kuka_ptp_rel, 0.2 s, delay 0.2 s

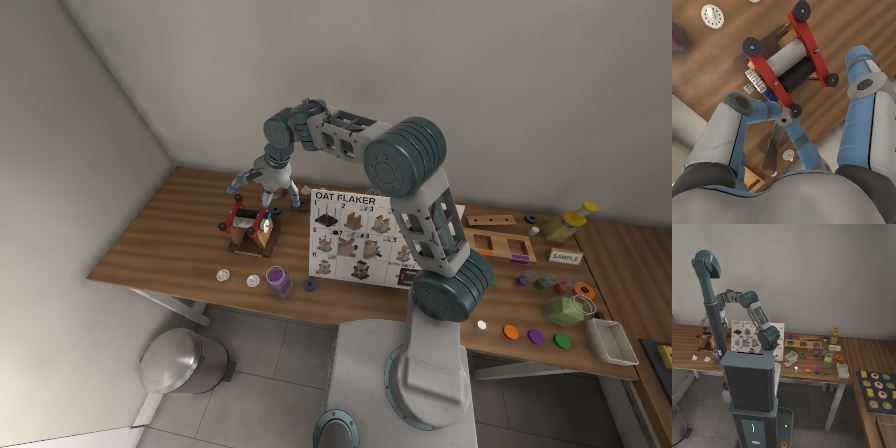R joints 5 -61 32 79 -21 48 61, 453 472 215, -1 40 -92, 98 20 8, 12, tips 0 -16 155, 98 0 156, 0 15 155, -97 0 156. Torso joints 585. Base. Head 10 55. Camera 11 176 767, 56 10 -82, 17 -98 0

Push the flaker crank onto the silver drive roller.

PTP_REL {A1 0.17, A2 0.78, A3 1.87, A4 0.39, A5 0.14, A6 -2.86, A7 1.95}
GRIP(0.0)
